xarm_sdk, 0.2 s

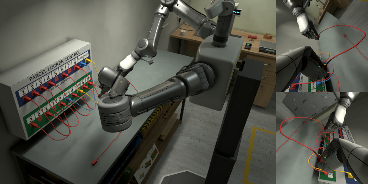R 562 22 286, 44 -11 -89, 26 97 0, 2, tips 17 39 134, 17 64 135, 7 49 67, -11 46 60. L 562 234 285, 44 11 -89, -24 97 0, 2, tips 16 -37 134, 17 -63 136, 7 -49 67, -11 -47 60. Base. Camera -84 1110 1028, 37 -75 -56, -89 -46 3
right.set_servo_cartesian([562.3, 22.4, 285.6, 179.9, 26.9, 165.2])
right.set_gripper_position(15)
right.move_thumb(16.6, 38.6, 134.1)
right.move_index(17.3, 64.4, 135.0)
right.move_middle(6.6, 48.9, 67.2)
right.move_ring(-11.1, 46.3, 60.1)
left.set_servo_cartesian([561.9, 234.3, 284.6, -179.9, 27.3, -166.1])
left.set_gripper_position(20)
left.move_thumb(16.3, -37.1, 134.1)
left.move_index(17.0, -62.8, 135.6)
left.move_middle(7.0, -48.8, 67.4)
left.move_ring(-10.6, -47.0, 60.3)
base.move(0.0, 0.0, 0.0)

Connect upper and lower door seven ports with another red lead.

right.set_servo_cartesian([562.0, 22.7, 285.7, 179.9, 26.9, 165.2])
right.set_gripper_position(0)
right.move_thumb(18.3, 54.3, 128.6)
right.move_index(19.8, 49.4, 129.5)
right.move_ring(-11.1, 45.7, 60.2)
left.set_servo_cartesian([561.9, 234.6, 284.9, -179.9, 27.3, -166.1])
left.set_gripper_position(0)
left.move_thumb(16.3, -54.0, 127.9)
left.move_index(19.6, -46.0, 129.4)
left.move_middle(6.9, -48.8, 67.3)
left.move_ring(-10.6, -47.1, 60.2)
base.move(-4.9, 51.4, -0.1)
